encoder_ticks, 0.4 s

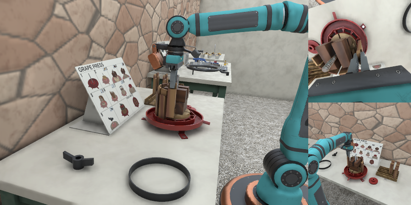R joints -5 -9 107 0 81 11, 566 44 210, 0 0 -100, 10 99 0, 8. Base. Camera 465 961 418, 18 -94 -30, -98 -20 5
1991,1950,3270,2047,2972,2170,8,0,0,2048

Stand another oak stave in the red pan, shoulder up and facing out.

2004,1951,3308,2047,2933,2158,0,0,0,2048
